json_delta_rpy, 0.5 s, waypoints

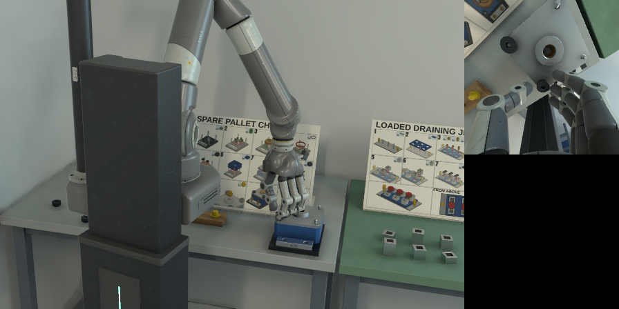R 344 -187 858, -2 -3 -100, -44 -90 3, 33, tips 0 -29 176, 30 27 178, 0 27 178, -30 27 178. Base. Camera -1125 -732 1575, 85 41 -34, 44 -90 3

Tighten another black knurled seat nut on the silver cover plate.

{"arm": {"position": {"x": -2.1, "y": 0.1, "z": -0.2}, "rotation": {"roll": -0.1, "pitch": 0.1, "yaw": 65.3}, "thumb": {"thumb_x": 0.0, "thumb_y": -0.4, "thumb_z": 0.1}, "index": {"index_x": 0.0, "index_y": -0.3, "index_z": 0.1}, "middle": {"middle_x": 0.0, "middle_y": 0.1, "middle_z": -0.1}, "ring": {"ring_x": 0.0, "ring_y": -0.3, "ring_z": 0.1}}, "base": {"forward": -0.1, "left": 0.0, "turn_left": 0.0}}
